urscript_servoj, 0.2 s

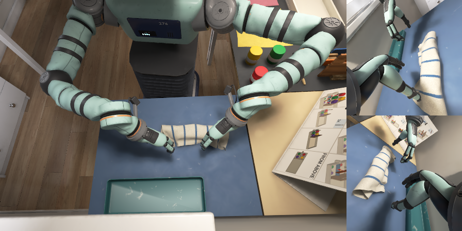R joints 94 33 -53 88 104 -81 20, 566 71 859, 0 1 -100, 28 96 1, 53, tips 13 7 105, 18 72 105, 3 72 105. L joints 75 94 -53 122 108 -56 21, 519 245 844, 0 0 -100, -72 69 0, 81, tips 13 8 104, 17 -86 105, 4 -86 105. Torso joints 103. Base. Camera 719 161 1471, -39 -9 -92, -12 99 -4
servoj([1.6448, 0.5737, -0.9283, 1.5284, 1.8148, -1.4155, 0.3435]) # right
rq_move(87) # right
set_thumb([0.013, 0.007, 0.105]) # right
set_index([0.018, 0.072, 0.105]) # right
set_middle([0.003, 0.072, 0.105]) # right
servoj([1.3037, 1.6410, -0.9307, 2.1325, 1.8764, -0.9772, 0.3669]) # left
rq_move(0) # left
set_thumb([0.013, 0.008, 0.104]) # left
set_index([0.017, -0.086, 0.105]) # left
set_middle([0.004, -0.086, 0.105]) # left
set_torso([0.103])
set_base([0.000, 0.000, 0.0000])

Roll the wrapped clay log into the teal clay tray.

servoj([1.6550, 0.6342, -0.9524, 1.5994, 1.7348, -1.4028, 0.5447]) # right
set_middle([0.003, 0.072, 0.106]) # right
servoj([1.3538, 1.6180, -0.9619, 2.2456, 1.6300, -1.0674, 0.8627]) # left
set_thumb([0.012, 0.007, 0.104]) # left
set_index([0.018, -0.087, 0.105]) # left
set_base([0.000, 0.000, -0.0003])
